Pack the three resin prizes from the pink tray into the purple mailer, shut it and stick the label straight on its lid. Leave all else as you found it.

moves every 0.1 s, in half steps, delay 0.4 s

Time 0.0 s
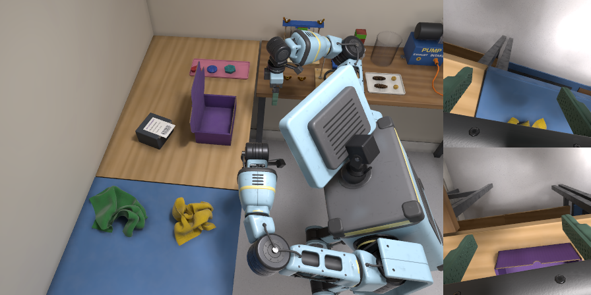C553 R544757511500600500497500400110e615723533 L521778410501600500496500400110e525733334

hold
R500494500 L500494500e499504501
R500482500e503484500 L500482500e496512504
R501468499e503470500 L500468500e496508507
R501454499e504456499 L500454500e500496508
R501446501501500501500e506448494 L500446500500500503500e502486510
R501450501e504452496 L500450500e503482508
R500460500e503458497 L501460499e504480507
R499466501e504460499 L500466500e504480504
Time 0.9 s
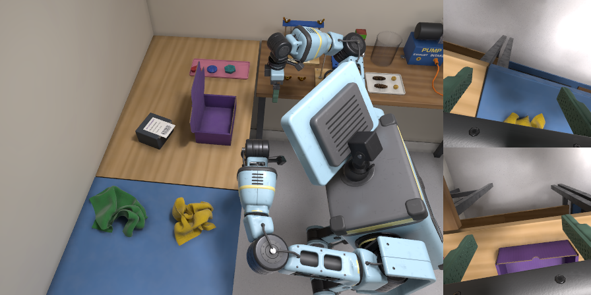C553 R544751510499600500497500400110e615720533 L521773410501600500496500400110e524734334

R500464500e504458499 L500466500e506480506
R500460500499500501500e504454499 L500460500e507478507
R500458500e503450497 L500458500e509478508
R500468500e501454499 L500468500e509484508
R497482500500500497500e499462501 L500484500500500497500e507496507
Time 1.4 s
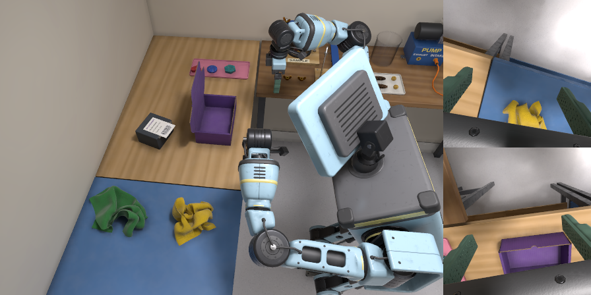C553 R545739511499600500497500400110e616707532 L521760410500600500496500400110e525729336

R497498500 Le504510507
L497504500
hold
hold
hold
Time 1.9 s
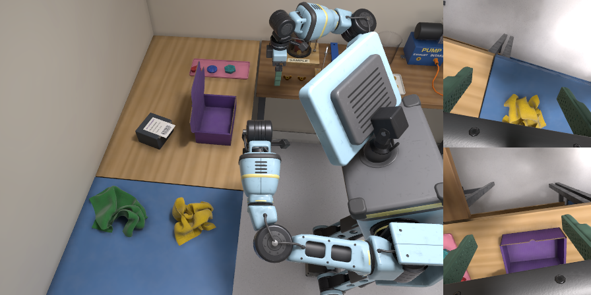C553 R544731511499600500497500400110e617694532 L521752410501600500496500400110e527725338

L478496512511504511468e498480487
L448492525522508524500e500462469
L421480532532514536500e500462463
L404466538537520548500e501480456
L397452534536524558500e498508465
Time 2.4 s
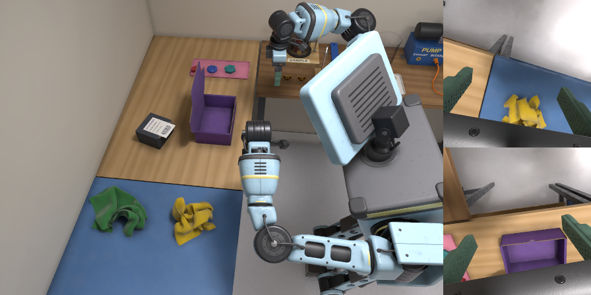C553 R544731511500600500497500400110e617694532 L521753410500600501495501400110e527726339

L400436528533526563500
L406426522528528566500
L415408518522530572500
L431400511515532576500
L445396505511532578500e505496458
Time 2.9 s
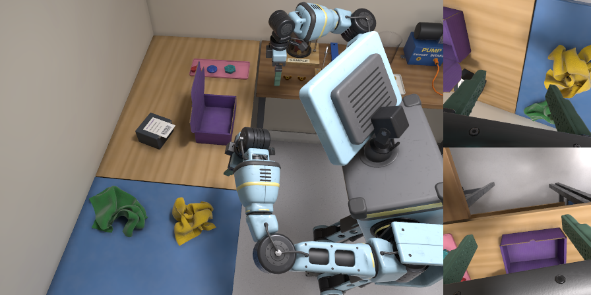C553 R544731511500600500497500400110e617694532 L497744419463587533473524407078e527720330

L460390501507532579500e508492452
L477392497501530579500
L494396494495530582500
L511402491491528584500
L528410491488528584500
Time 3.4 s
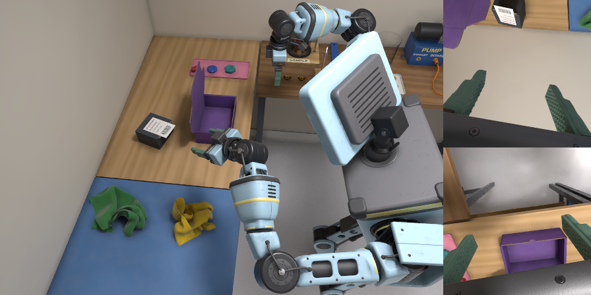C553 R544731511499600500497500400110e617694532 L477719423432541561435505424078e528721319

L542420491487528585500e514488457
L555434489483526587500
L568448488480526587500
L575466486479526585500
L579482485476524585500
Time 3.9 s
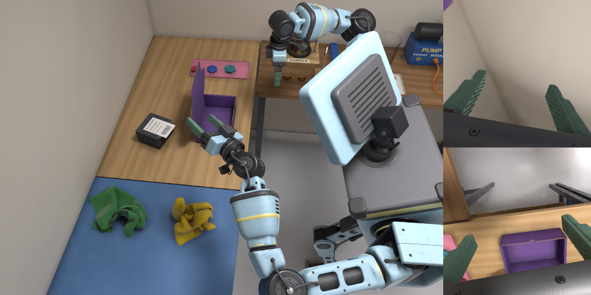C553 R544731511500600500497500400110e617694532 L479692421439494579436446446078e530720307

L582504482473524585500
L582520479471526584500
L579538473469526581500
L576554468467526580500
L569568461466528578500
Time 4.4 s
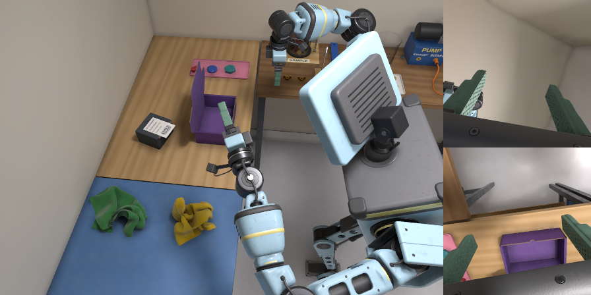C553 R544731511500600500497500400110e617694532 L499682417475476594492404473078e535716296

L559578454464530577500
L550590443461530574500
L542598434460532570500
L530602423457532567500
L520602413456534563500
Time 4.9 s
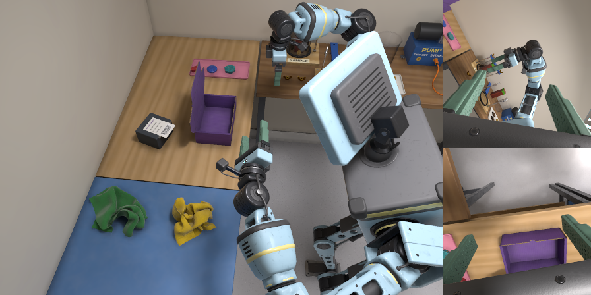C553 R544731511500600500497500400110e617694532 L519696408511502599560420495078e542711285

L511600402453534557500
L503598391448534553500
L496590381447534549500e532484476
L490582370444536543500
R500500500 L488570360441534538500
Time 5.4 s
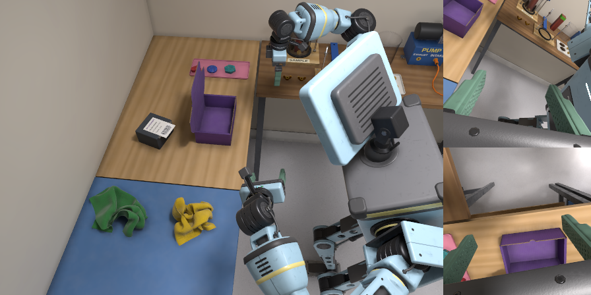C553 R544731511500600500497500400110e617694532 L528723387524551583595471491078e550710275

L487556359441530532500
L490540379451524522500e528494480
L493522410463518515500e521492487
L495510451479510507500
hold
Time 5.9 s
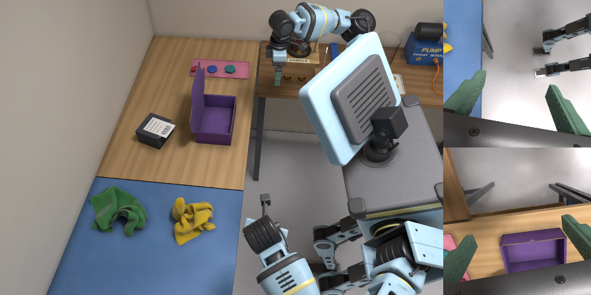C553 R544731511499600500497500400110e617694532 L526746352514591538594501465078e559708267

L499500501497500500500
hold
hold
R500500500
R496502501500498503500
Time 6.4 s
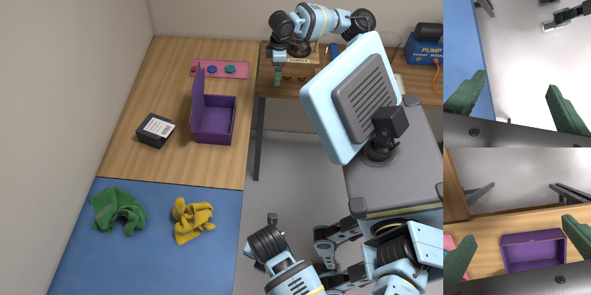C553 R544731511500600500497500400110e617694532 L525750335508598516589500455078e564708264

R490508502500498506500
R484512502499496510500
R480514503499494513500e503516506
R475516503499492516500e506516506
R469518500500488520500e504526510
R463518498500486523500e504532513
